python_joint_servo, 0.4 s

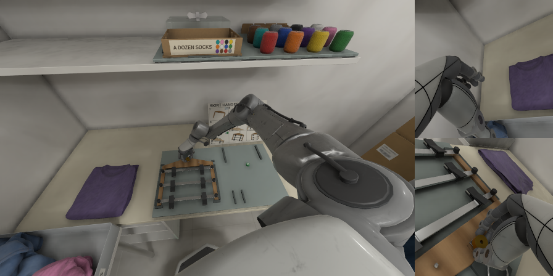R joints 68 40 -120 59 -4 36 65, 647 -178 804, 0 -1 -100, 5 100 -1, 19, tips 16 32 134, 26 67 135, 6 66 135, -11 43 68. L joints 1 76 13 136 65 -82 42, 496 450 1171, 0 0 -100, -100 0 0, 104, tips 9 10 133, 25 -112 135, 6 -113 135, -11 -113 131. Torso joints 835. Base. Head -29 46. Camera 127 -37 1535, 61 -34 -72, -48 -88 0
right.servo_j([1.195, 0.694, -2.100, 1.026, -0.073, 0.629, 1.142])
right.gripper.move(0.019)
right.move_thumb(0.016, 0.032, 0.134)
right.move_index(0.026, 0.067, 0.135)
right.move_middle(0.006, 0.066, 0.135)
right.move_ring(-0.011, 0.043, 0.068)
left.servo_j([0.018, 1.334, 0.229, 2.370, 1.135, -1.432, 0.734])
left.gripper.move(0.104)
left.move_thumb(0.009, 0.010, 0.133)
left.move_index(0.025, -0.112, 0.135)
left.move_middle(0.006, -0.113, 0.135)
left.move_ring(-0.011, -0.113, 0.131)
torso.move(0.835)
base.move(0.000, 0.000, 0.000)
head.move(-0.499, 0.798)

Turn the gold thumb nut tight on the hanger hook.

right.servo_j([1.115, 0.833, -1.957, 1.483, 0.075, -0.258, 1.584])
right.gripper.move(0.004)
right.move_thumb(0.017, 0.050, 0.128)
right.move_index(0.024, 0.058, 0.133)
right.move_middle(0.006, 0.060, 0.133)
right.move_ring(-0.011, 0.044, 0.063)
left.servo_j([0.019, 1.334, 0.226, 2.368, 1.134, -1.431, 0.733])
